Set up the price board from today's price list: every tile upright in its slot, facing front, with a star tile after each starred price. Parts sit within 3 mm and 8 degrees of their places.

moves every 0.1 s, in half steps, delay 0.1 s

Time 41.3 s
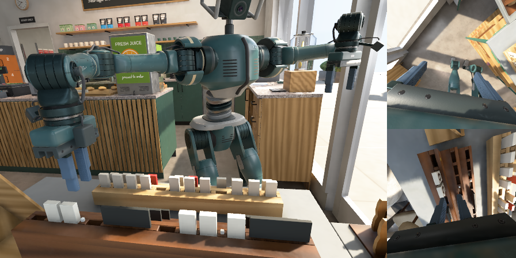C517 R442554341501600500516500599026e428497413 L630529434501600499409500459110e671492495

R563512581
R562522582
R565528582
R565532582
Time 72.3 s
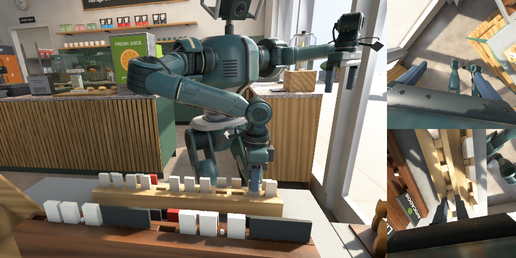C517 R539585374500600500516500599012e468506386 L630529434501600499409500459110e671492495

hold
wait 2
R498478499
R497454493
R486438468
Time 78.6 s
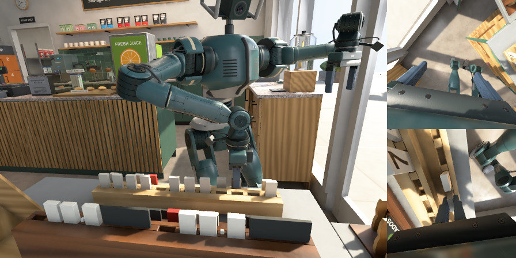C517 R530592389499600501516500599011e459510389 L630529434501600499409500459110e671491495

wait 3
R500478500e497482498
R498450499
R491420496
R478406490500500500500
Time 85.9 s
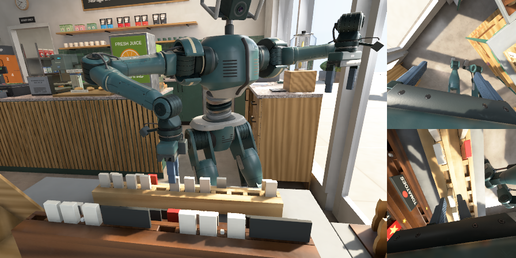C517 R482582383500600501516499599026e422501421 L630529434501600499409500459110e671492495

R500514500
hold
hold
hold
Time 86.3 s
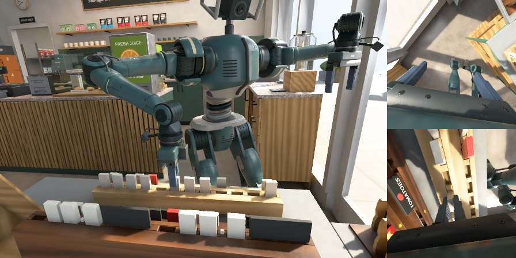C517 R482585383500600501516499599011e423502420 L630529434501600499409500459110e671492495

R498478499
R493456495
R472444478
R448442456
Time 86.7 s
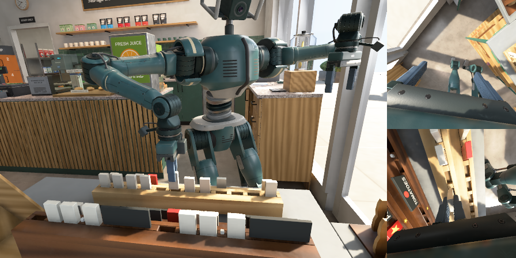C517 R481579382500600501516499599011e422501422 L630529434501600499409500459110e671492495

R431450442
R424460437
R423466436499500502500
R421468435
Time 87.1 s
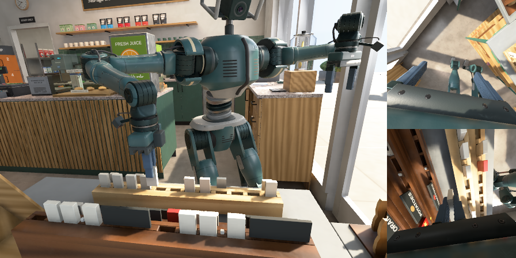C517 R467569370501600501516499599011e420498427 L630529434501600499409500459110e671492495

R422472433
R420474432
R419478434
R427484440
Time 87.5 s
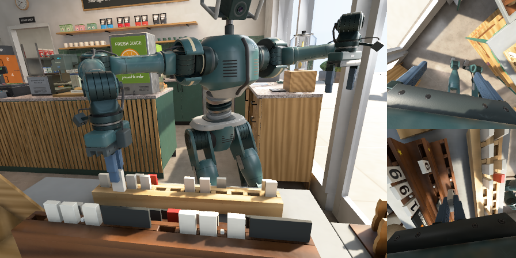C517 R448562354501600501516499599011e421498424 L630529434501600499409500459110e671492495

R443496453
R463504469
R480506483
hold
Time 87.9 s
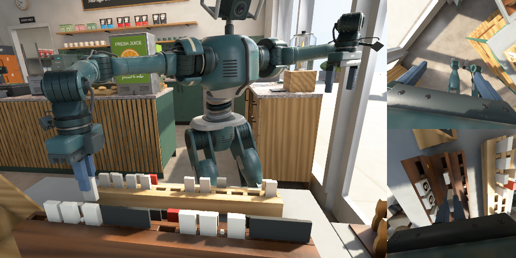C517 R439562347501600501516499599011e423499420 L630529434501600499409500459110e671492495

hold
hold
R500520500
R500538500
R502552501500500497500
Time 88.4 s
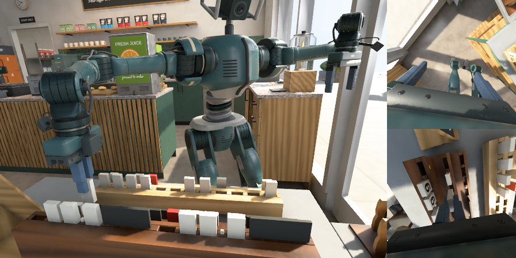C517 R439565346500600500516500599011e423500419 L630529434501600499409500459110e671492495

R502554501
R499546502
R500534500
R500526500
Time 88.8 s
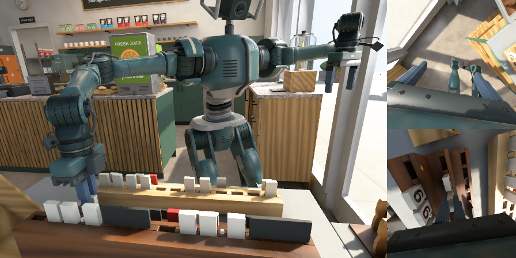C517 R439574346502600500516499599011e424501418 L630529434501600499409500459110e671492495

R502526501
R502516501
hold
hold
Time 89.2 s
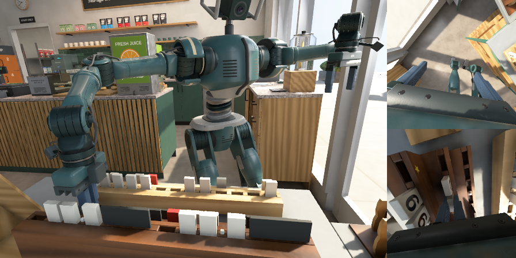C517 R439579346501600500516500599011e425502418 L630529434501600499409500459110e671492495

hold
R500500500500500500500
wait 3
R500500500500500500515
hold
hold
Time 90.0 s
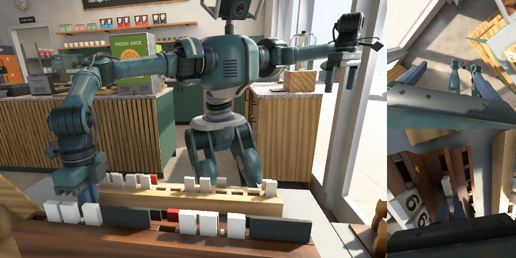C517 R439579346501600500516500599016e425502418 L630529434501600499409500459110e671492495

hold
R500492500
R499470502
R501450513
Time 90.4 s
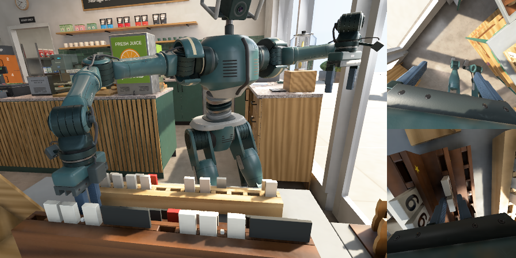C517 R439578346501600500516500599026e425502418 L630529434501600499409500459110e671492495

R500438539
R498444567
R496470590502500501500
R498498604
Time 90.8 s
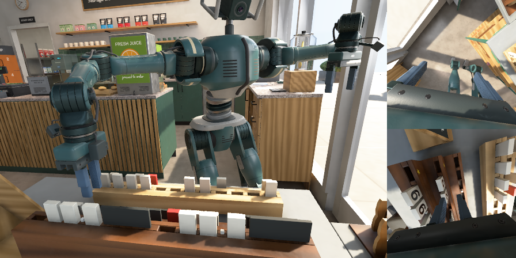C517 R438567354501600499516501599026e420498427 L630529434501600499409500459110e671492495

R498518608
R496526607e482474582
R497532603
R498534587
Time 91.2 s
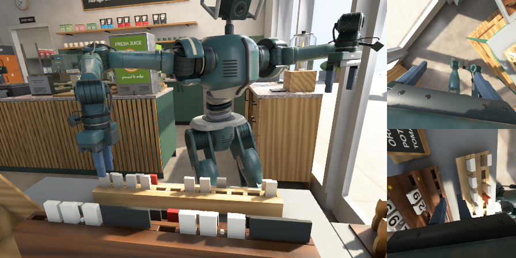C517 R437570379500600500516500599026e413490449 L630529434501600499409500459110e671491495

R498532562
R499526536
R499514516
R499504504
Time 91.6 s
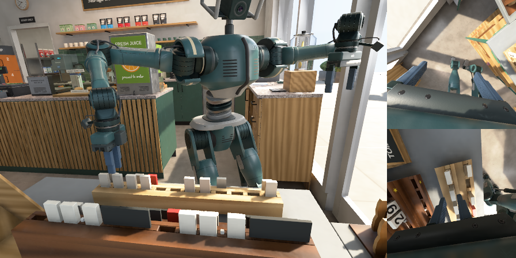C517 R437576390500600500517500599026e413487454 L630529434501600499409500459110e671492495

hold
hold
R501512498
R502522497
R501532498
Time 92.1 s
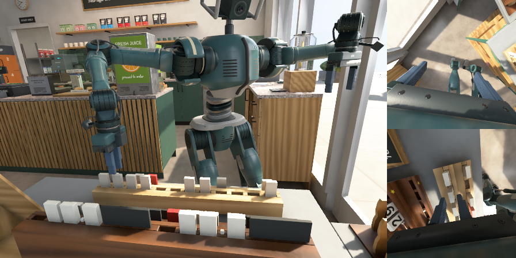C517 R437578391500600500516500599026e413487453 L630529434501600499409500459110e671492495

R501534498
R500530500
R500522500500500500474
R500514500
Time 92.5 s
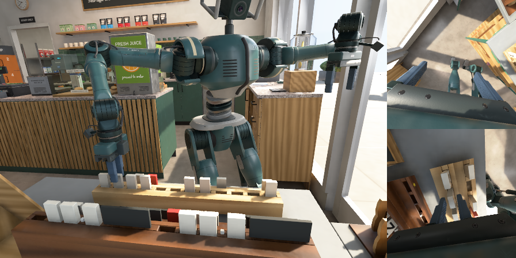C517 R437584391500600500516500599026e413488450 L630529434501600499409500459110e671492495

hold
hold
hold
hold
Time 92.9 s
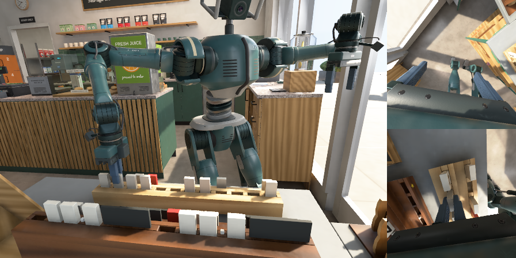C517 R437585391500600500516500599011e413489449 L630529434501600499409500459110e671492495

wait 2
R500478500
R501452498
R502426490e499494526
R506414477e498502520
R512416455e500512490
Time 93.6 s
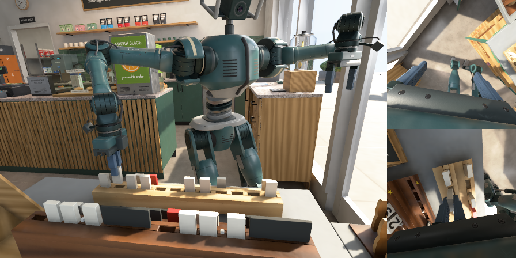C517 R438574389500600500516500599011e413487454 L630529434501600499409500459110e671492495

R520428433
R523450414
R528472405
R529488399
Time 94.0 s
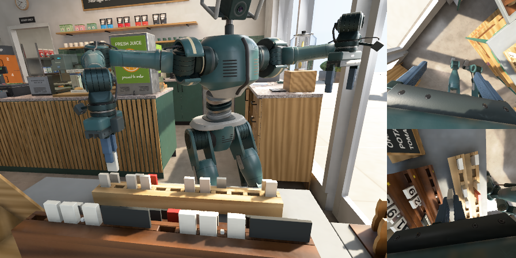C517 R441561377500600500516499599011e414490446 L630529434501600499409500459110e671492495

R528498397
R528504400
R526508406498500499500
R519514430
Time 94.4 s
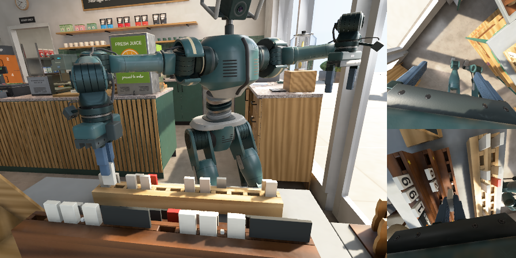C517 R448559355501600501516499599011e420498425 L630529434501600499409500459110e671492495

R512518455
R505512479
hold
hold
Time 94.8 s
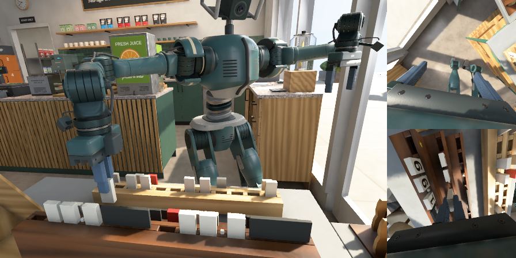C517 R451562345501600501516499599011e426502416 L630529434501600499409500459110e671492495

R500500500
R500502500
R498514499
R498528499
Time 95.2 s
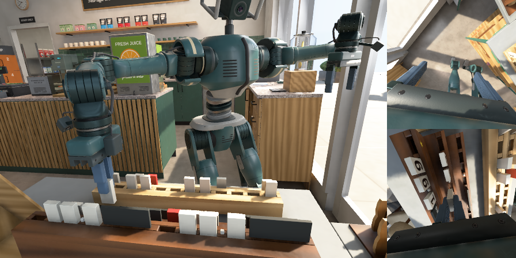C517 R451562345501600500516500599011e426502416 L630529434501600499409500459110e671492495

R500542500
R500548500
R500542500
R500534500
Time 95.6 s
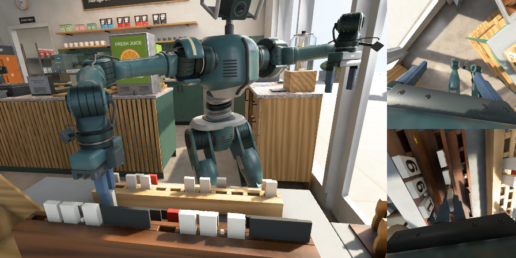C517 R451570344501600500516499599011e426503415 L630529434501600499409500459110e671492495

R500528500
R500522500
R500520500
R500518500
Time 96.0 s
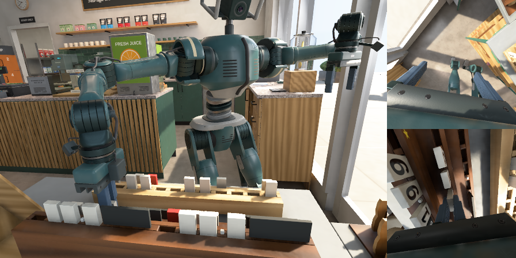C517 R451577344501600500516499599011e427504414 L630529434501600499409500459110e671492495

hold
R500502500
hold
hold
R500502500500500500515
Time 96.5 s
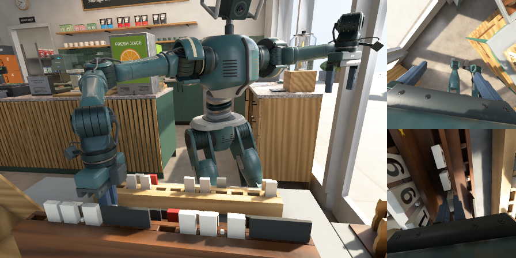C517 R451579344501600500516500599011e428505414 L630529434501600499409500459110e671492495

hold
hold
hold
R500486500
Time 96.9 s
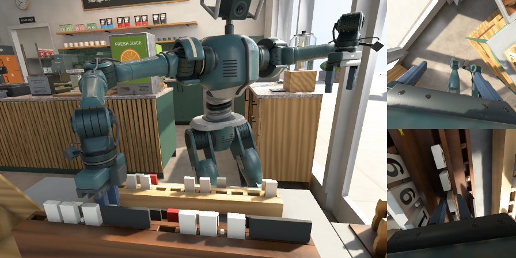C517 R451579344501600500516500599026e428505414 L630529434501600499409500459110e671492495

R500466500
R512446511
R535438530
R559448548
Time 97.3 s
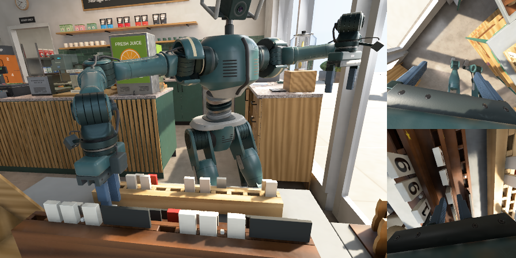C517 R453571346501600500516500599026e426503415 L630529434501600499409500459110e671492495

R574472561
R581496569
R583510570
R581518569
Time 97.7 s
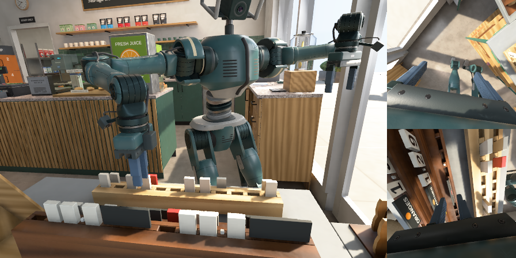C517 R468566359500600500516500599026e423501420 L630529434501600499409500459110e671492495

R582522567
R581524569
R580528568
R566528556e517514475
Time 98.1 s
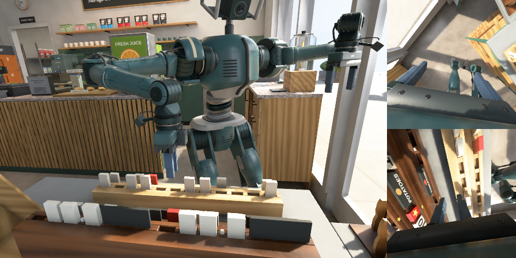C517 R487572376500600500516500599026e425503417 L630529434501600499409500459110e671492495

R547528538e516508477
R525520520e512508486
R509512509e506508495
Re500502500
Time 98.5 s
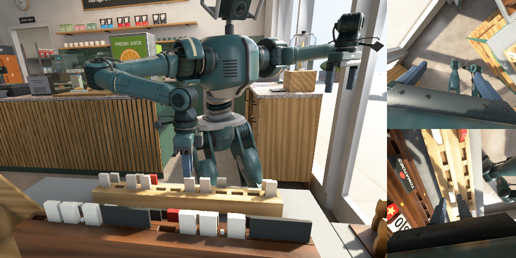C517 R493576381500600500516500599026e427504414 L630529434501600499409500459110e671492495

R500500500500500500500
hold
hold
R500510500
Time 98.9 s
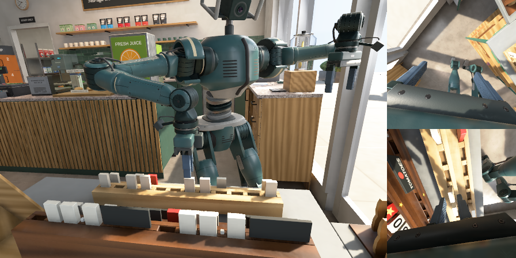C517 R493576382500600500516500599026e427505414 L630529434501600499409500459110e671492495

R500522500
R500532500
R501534498
R500530500
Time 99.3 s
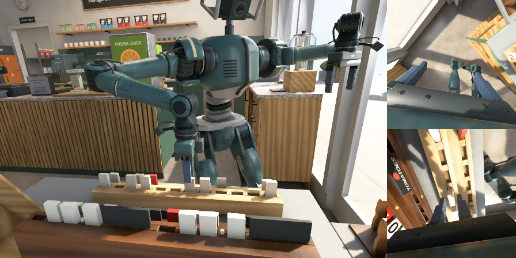C517 R494581381500600500516500599026e428506414 L630529434501600499409500459110e671492495

R500522500500500500474
R502512501
hold
R500502500
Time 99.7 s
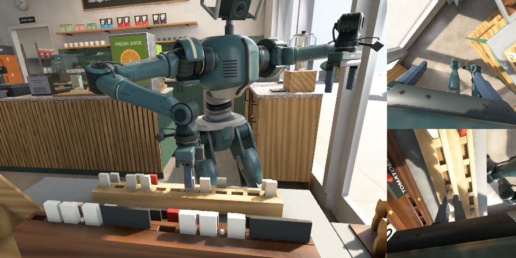C517 R494585382500600500516500599011e429507413 L630529434501600499409500459110e671492495

hold
hold
R498480499
R499456494
R506438475
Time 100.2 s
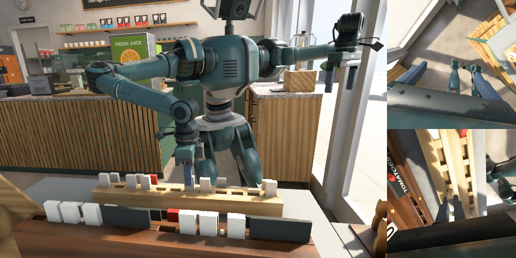C517 R493582381500600500516500599011e428507413 L630529434501600499409500459110e671492495

R510434451
R514452424
R516476407
R517494399e546508452
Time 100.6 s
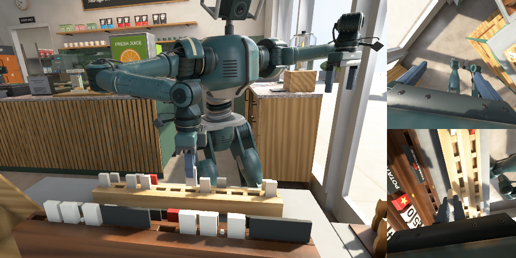C517 R496571369500600501516499599011e431506410 L630529434501600499409500459110e671492495

R516504407e549510454
R512514430
R506520456
R502516480498500499500
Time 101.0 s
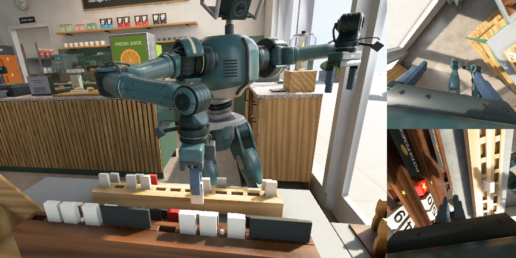C517 R499572352500600501516499599011e441509401 L630529434501600499409500459110e671492495

hold
hold
hold
R498518499
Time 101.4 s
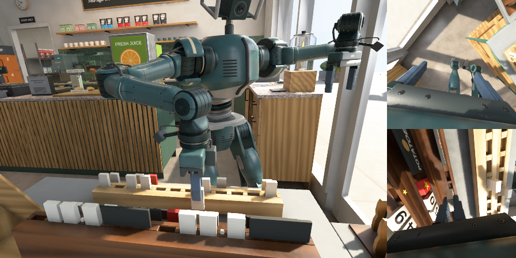C517 R499573351501600500516499599011e442510400 L630529434501600499409500459110e671492495

R497536498498500499500
R498550499
R500554500
R500546500
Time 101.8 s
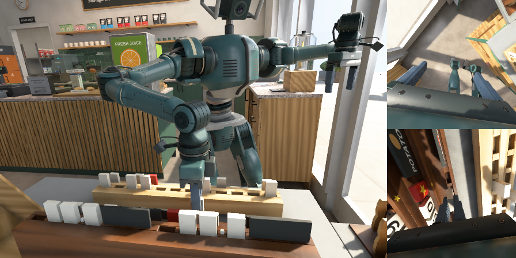C517 R499581350501600500516500599011e442512400 L630529434501600499409500459110e671492495

R500534500
R500524500
R500522500
R500514500
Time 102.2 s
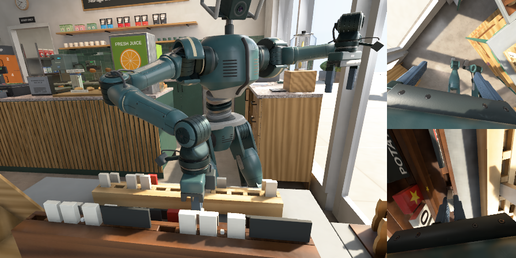C517 R499588350501600500516500599011e444514399 L630529434501600499409500459110e671492495

hold
hold
R500500500500500500515
hold
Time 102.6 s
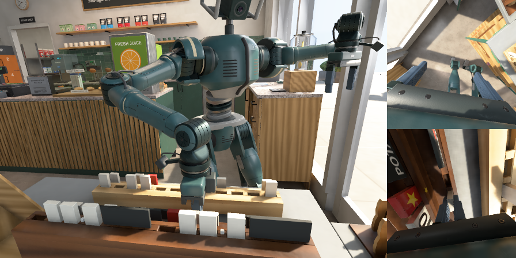C517 R499590350501600500516500599011e444515399 L630529434501600499409500459110e671492495

hold
hold
R500496500
R500480500
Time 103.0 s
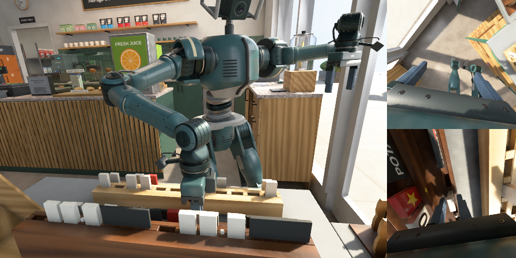C517 R499590350501600500516500599026e444515399 L630529434501600499409500459110e671492495

R499458504
R506440523
R510434546
R514446571500500503500
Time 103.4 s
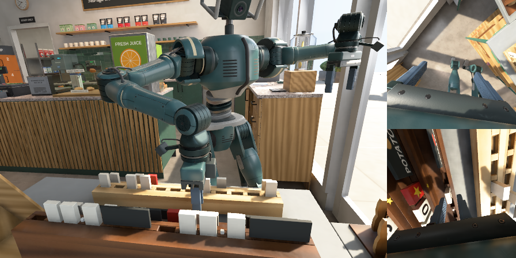C517 R500580354501600500516500599026e442512400 L630529434501600499409500459110e671492495

R520466587
R521484595
R519496589
R514508568503500500500
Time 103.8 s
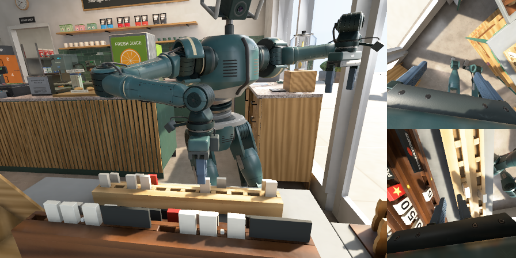C517 R503574372500600499516501599026e436509405 L630529434501600499409500459110e671492495

R507516542
R503514519
hold
hold
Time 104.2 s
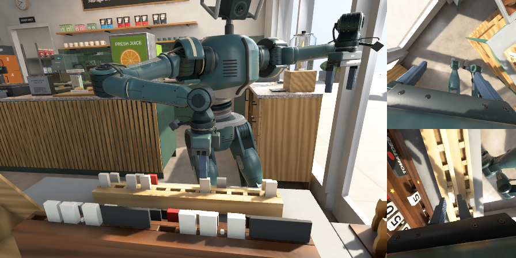C517 R505576380500600500516500599026e435510406 L630529434501600499409500459110e671492495

hold
R501510498
R501522498
R500532500
R500534500e506504495
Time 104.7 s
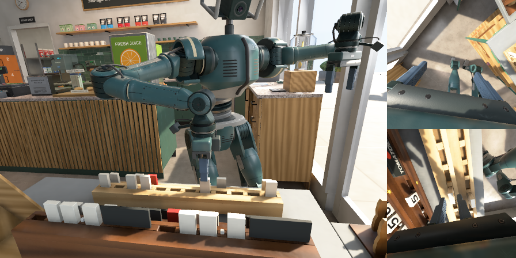C517 R505579379500600500516500599026e435510406 L630529434501600499409500459110e671492495

R500528500
R500520500500500500474
R500514500
hold
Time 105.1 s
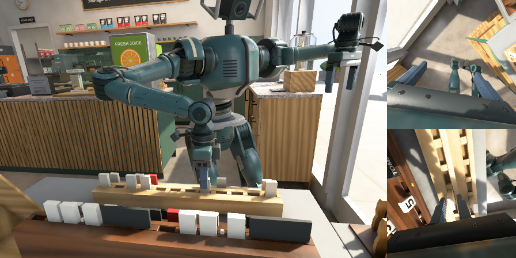C517 R505584380500600501516499599020e436511405 L630529434501600499409500459110e671492495

hold
hold
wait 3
R500480500
R501460496
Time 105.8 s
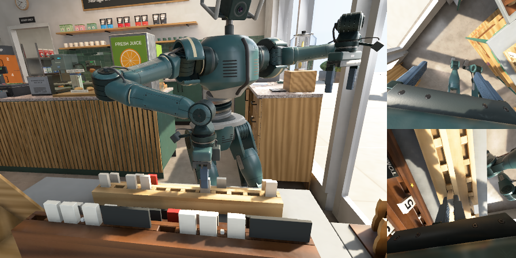C517 R505585379500600500516500599011e436512405 L630529434501600499409500459110e671492495

R503448471
R506448443
R507458420
R510474409
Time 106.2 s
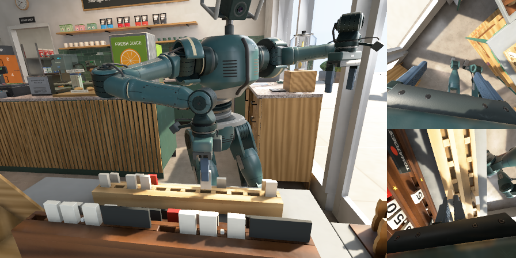C517 R506575373500600500516500599011e437509404 L630529434501600499409500459110e671492495

R509486406
R509494414
R507506434
R504514459
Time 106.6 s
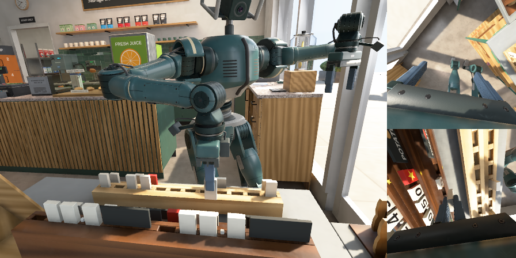C517 R508571353500600501516499599011e447511396 L630529434501600499409500459110e671492495

R501512481498500499500
hold
R500502500
hold
